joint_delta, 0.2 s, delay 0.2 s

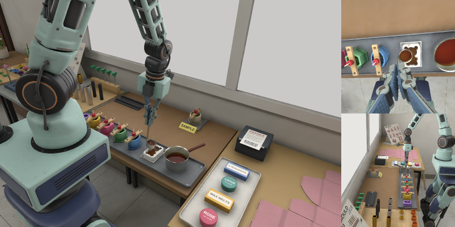R joints 52 21 41 136 -13 32 -13, 340 -52 159, -2 13 -99, 17 -98 -13, 2. Torso joints 421. Base. Camera -229 -519 634, 72 47 -52, 56 -83 3

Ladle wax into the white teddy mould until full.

R633599535415567601335499 B500500500
